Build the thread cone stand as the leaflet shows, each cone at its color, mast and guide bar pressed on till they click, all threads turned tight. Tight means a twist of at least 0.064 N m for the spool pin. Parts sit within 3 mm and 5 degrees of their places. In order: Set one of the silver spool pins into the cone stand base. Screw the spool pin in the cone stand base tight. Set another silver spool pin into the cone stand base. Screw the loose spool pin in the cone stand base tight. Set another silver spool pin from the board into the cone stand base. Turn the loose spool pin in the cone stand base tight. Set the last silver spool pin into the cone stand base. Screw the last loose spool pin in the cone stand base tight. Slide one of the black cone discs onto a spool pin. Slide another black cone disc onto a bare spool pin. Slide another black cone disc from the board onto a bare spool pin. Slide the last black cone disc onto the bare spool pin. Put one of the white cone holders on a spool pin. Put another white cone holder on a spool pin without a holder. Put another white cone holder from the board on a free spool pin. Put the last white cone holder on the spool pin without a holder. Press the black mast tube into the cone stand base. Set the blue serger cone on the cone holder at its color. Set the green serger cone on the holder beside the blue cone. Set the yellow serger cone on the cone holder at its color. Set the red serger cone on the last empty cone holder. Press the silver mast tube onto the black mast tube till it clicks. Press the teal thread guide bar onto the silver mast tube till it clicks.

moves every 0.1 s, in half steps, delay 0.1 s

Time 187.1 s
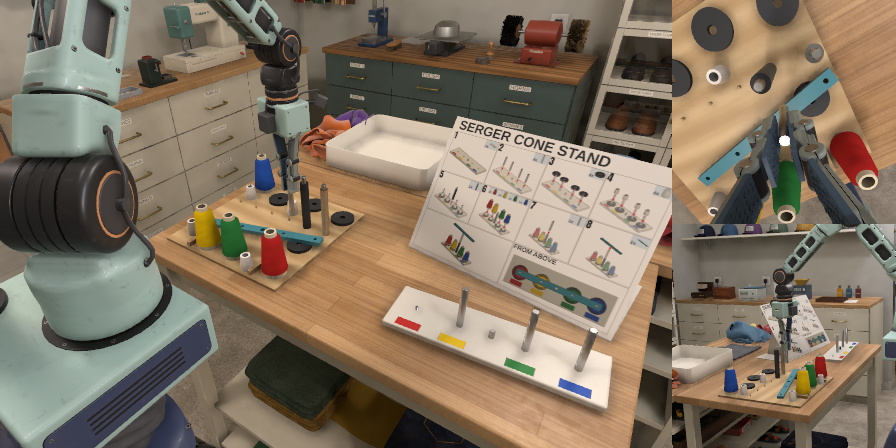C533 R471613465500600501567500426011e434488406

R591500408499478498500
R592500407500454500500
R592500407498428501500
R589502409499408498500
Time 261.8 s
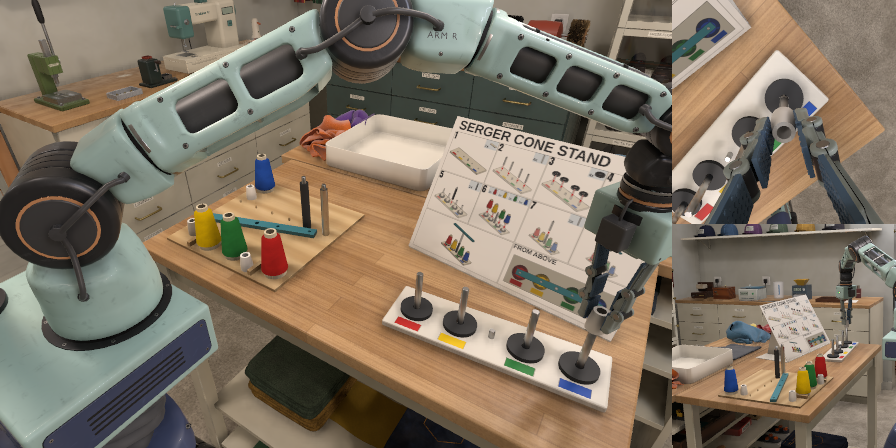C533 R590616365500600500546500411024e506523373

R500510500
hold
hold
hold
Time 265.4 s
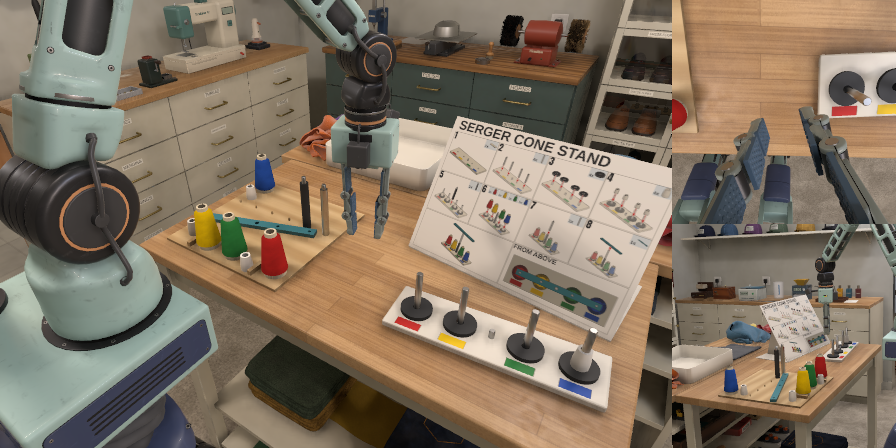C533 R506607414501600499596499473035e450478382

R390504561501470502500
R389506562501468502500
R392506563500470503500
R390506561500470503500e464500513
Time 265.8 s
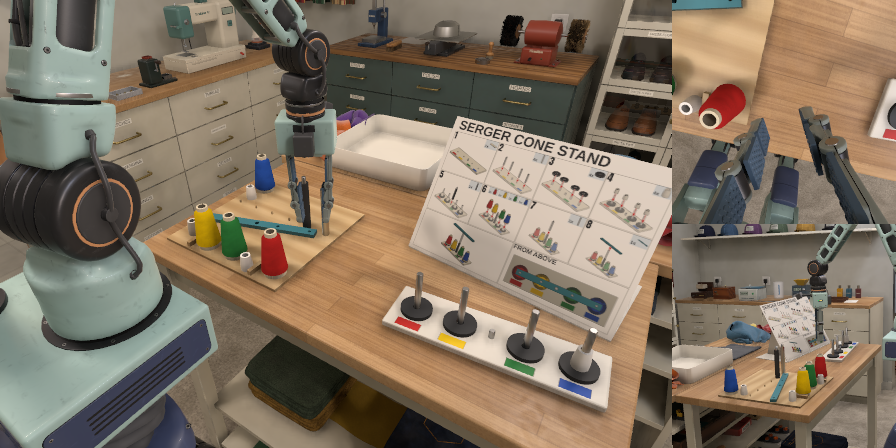C533 R482608428501600500600499496035e442476381

R390504561501470502500e464502516
R389504562501470502500
R392504563501470502500
R390506564501468502500
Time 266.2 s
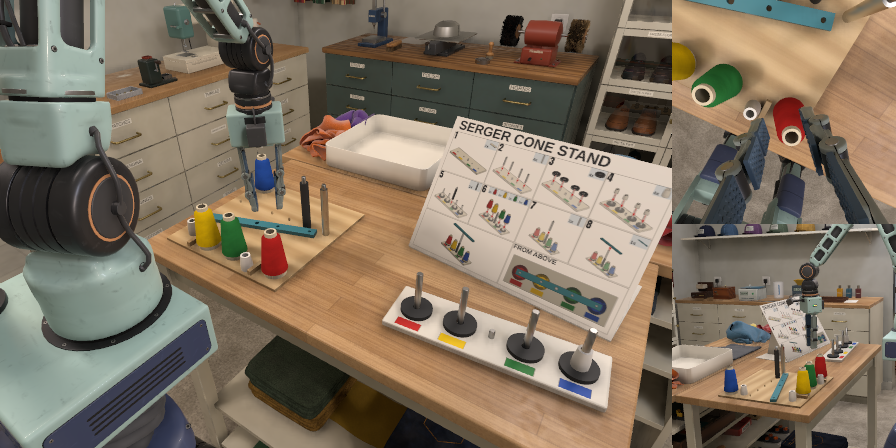C533 R462609440501600500599499515035e434476385

R390506561501470502500
R390508561501470502500
R390512561501470502500
R393520561500470500500
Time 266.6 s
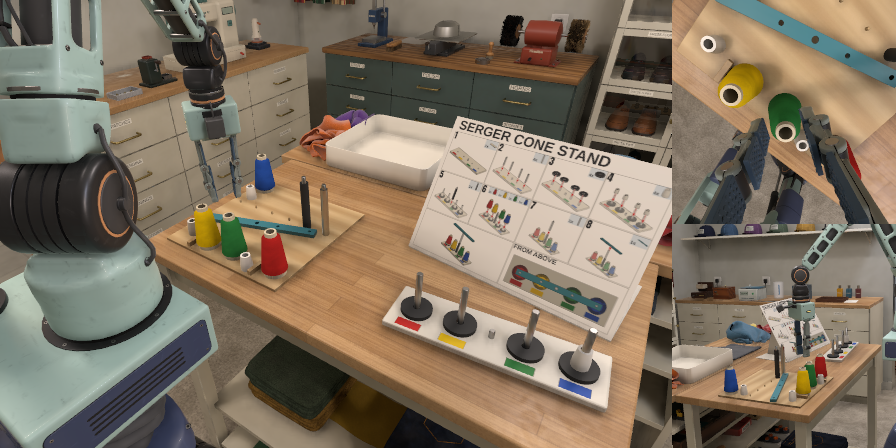C533 R438611454501600500593499538035e428479392

R396530559501470502500
R408550552501474502500
R428564541501480502500
R457562523501488502500
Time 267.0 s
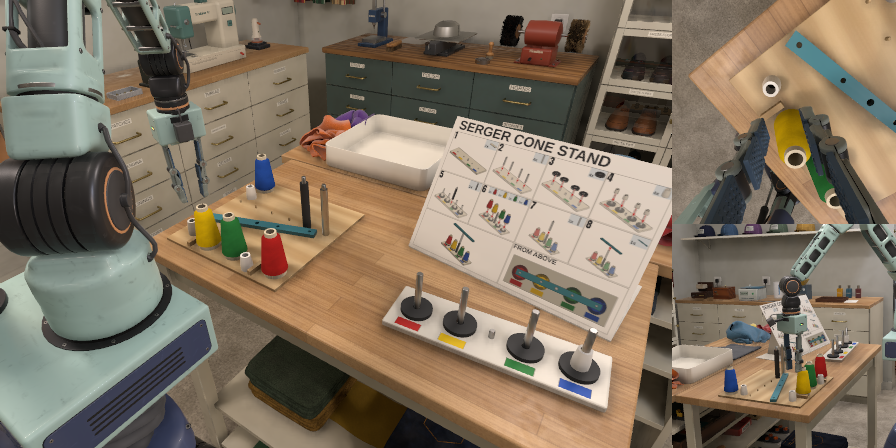C533 R414619468501600500581500558035e421486404

R485548510
R498526501
hold
hold
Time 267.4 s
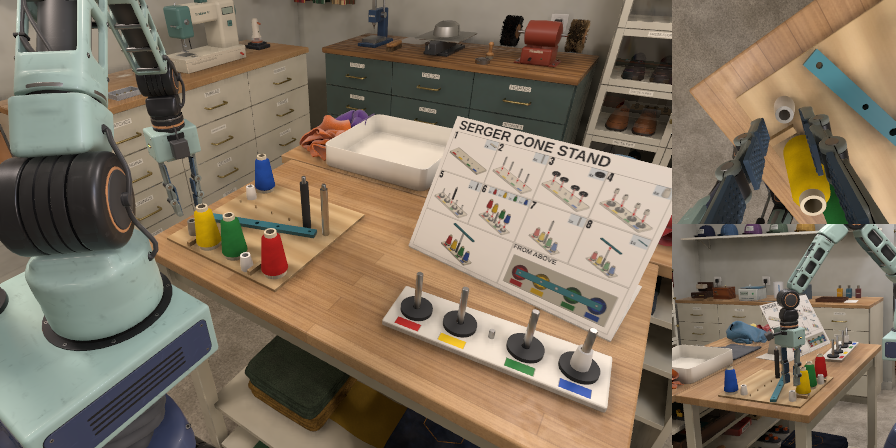C533 R410628470500600500579500561035e418493412

hold
R501500502
R501504502e491502502
R501522502
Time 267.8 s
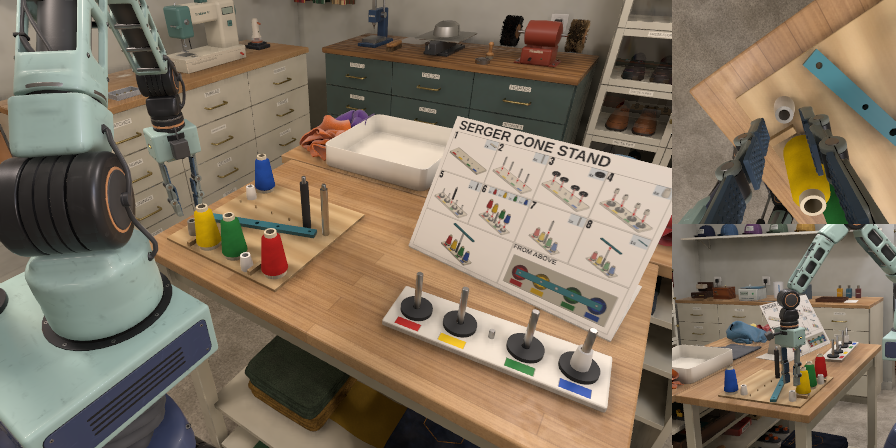C533 R410628470500600500579500561035e419492412

R500544500
R502554499
R500550500500500500479
R500530500
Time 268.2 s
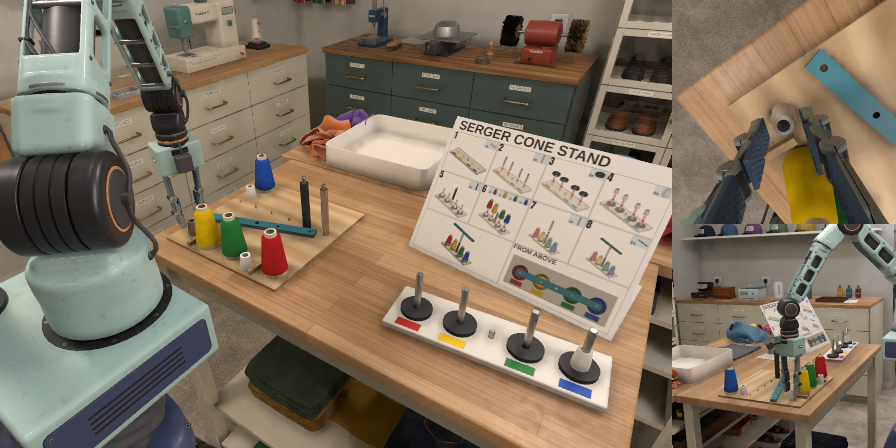C533 R410637470500600500579500561035e417497416

R500514500
hold
hold
hold
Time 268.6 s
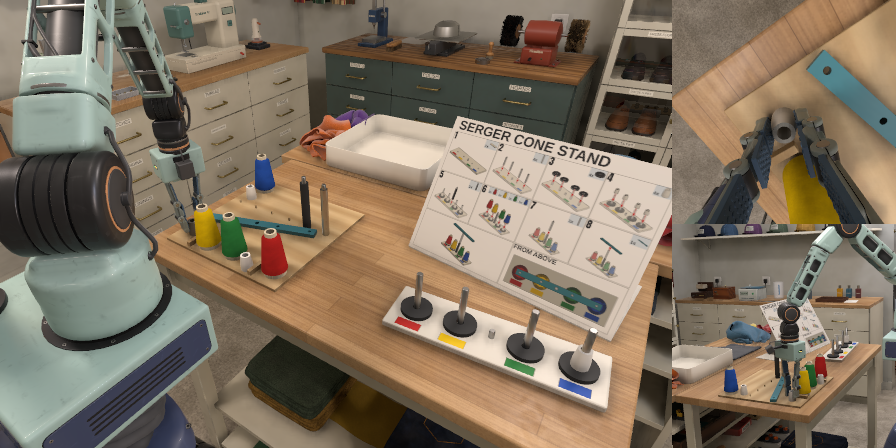C533 R410640470500600500579500561024e417499418

hold
R500478500
R500450500
R500414500
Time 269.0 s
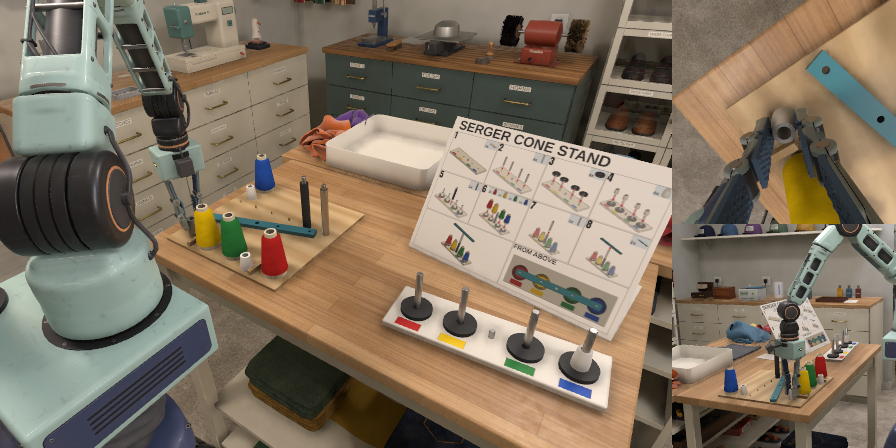C533 R410637470500600500579500561024e417498417

R505394496
R524392486500508500500
R549406472500516500500
R578432456497524500500
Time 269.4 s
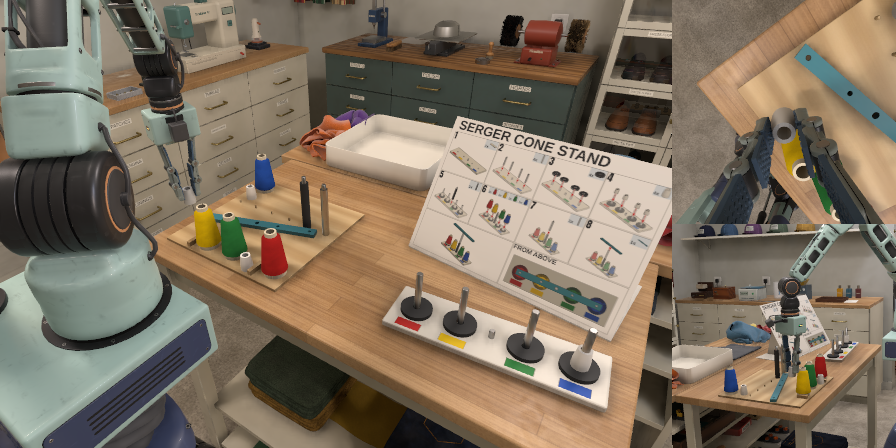C533 R414615468500600501582499558024e419487405

R599456445497528500500
R610478439498532501500
R613490436500534500500
R611496438499534498500
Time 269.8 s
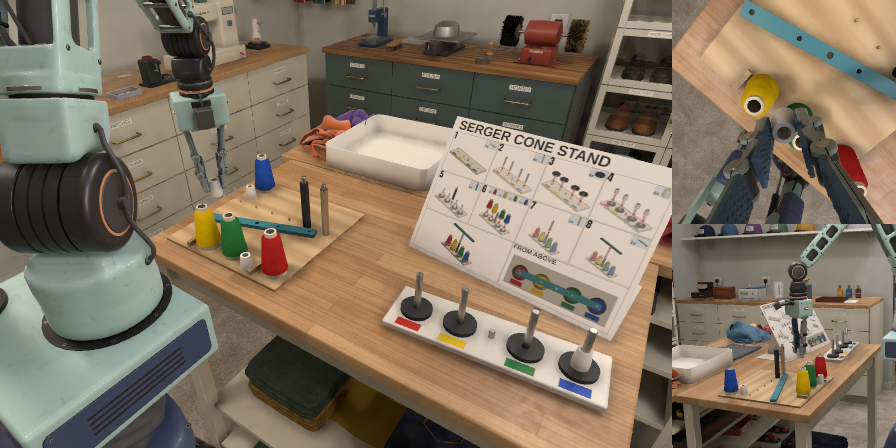C533 R432607458500600501591500542024e427479391

R613500439499534498500
R614502438499534498500
R611502438499534498500
R611500438499534498500
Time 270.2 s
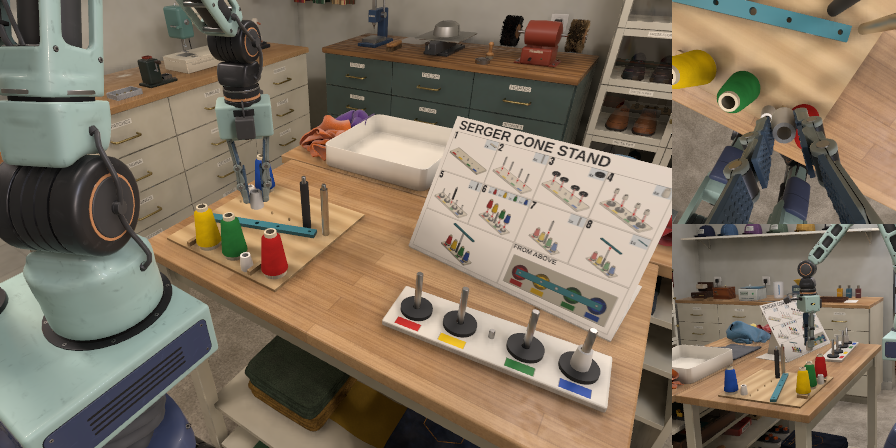C533 R459607442500600501599500514024e433476384

R611502438499534498500
R613502436499534498500e526504500
R611502438499532498500
R611500438499532498500
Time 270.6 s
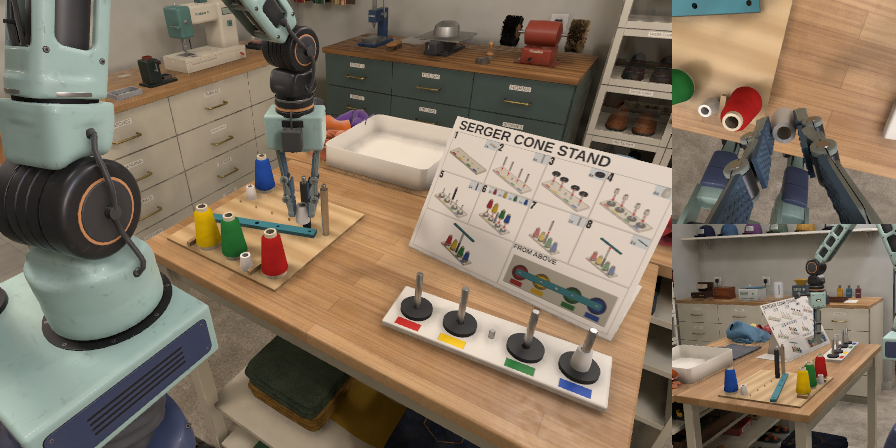C533 R483607428500600501599500489024e439475381

R611500438499534498500
R613502439499534498500
R610502439499532498500
R611502438499534498500
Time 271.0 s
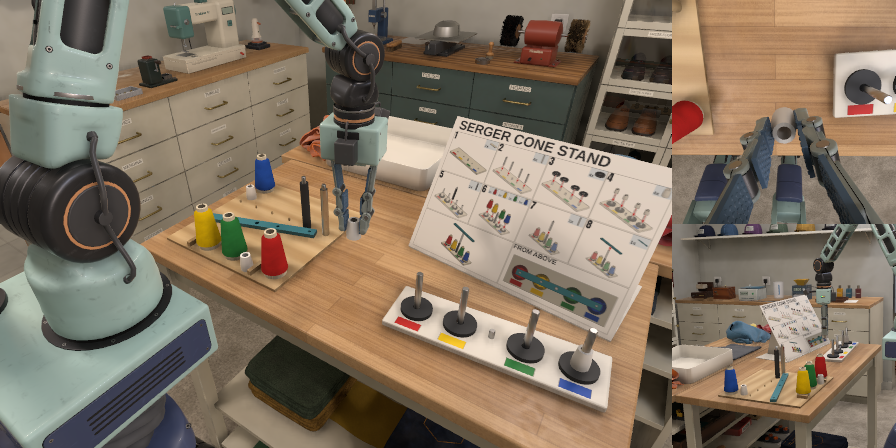C533 R507607414500600500593500464024e448478383

R613500436499534498500
R613500436499534498500
R611502438502534499500
R611502438502534499500
